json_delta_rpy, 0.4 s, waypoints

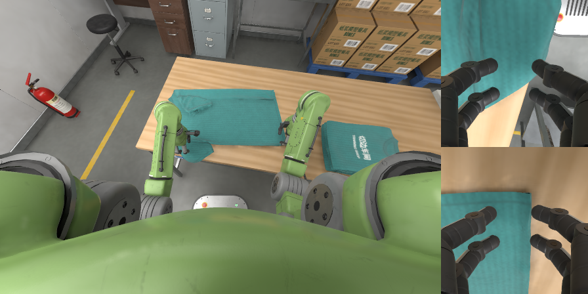R 436 -323 857, 0 0 -100, -100 0 0, 36, tips 18 -26 147, 18 26 147, -18 26 147, -18 -26 147. L 388 176 859, 0 0 -100, -100 1 0, 35, tips 18 26 147, 18 -26 147, -18 -25 147, -18 26 147. Base. Head 0 66. Camera 91 0 1514, 41 0 -91, 0 -100 0

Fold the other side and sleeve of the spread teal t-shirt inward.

{"right": {"position": {"x": -4.1, "y": -1.2, "z": -39.7}, "thumb": {"thumb_x": 0.0, "thumb_y": 0.1, "thumb_z": 0.0}, "index": {"index_x": 0.0, "index_y": 0.2, "index_z": 0.2}, "middle": {"middle_x": 0.0, "middle_y": 0.6, "middle_z": 0.1}, "ring": {"ring_x": 0.0, "ring_y": -0.6, "ring_z": 0.1}}, "left": {"position": {"x": 0.8, "y": -4.5, "z": -41.6}, "thumb": {"thumb_x": 0.0, "thumb_y": -0.1, "thumb_z": 0.0}, "index": {"index_x": 0.0, "index_y": -0.3, "index_z": 0.1}, "middle": {"middle_x": 0.0, "middle_y": 0.4, "middle_z": 0.1}, "ring": {"ring_x": 0.0, "ring_y": 0.2, "ring_z": 0.0}}, "base": {"forward": -0.1, "left": 0.0, "turn_left": 0.0}, "head": {"pan": 0.1, "tilt": -0.1}}
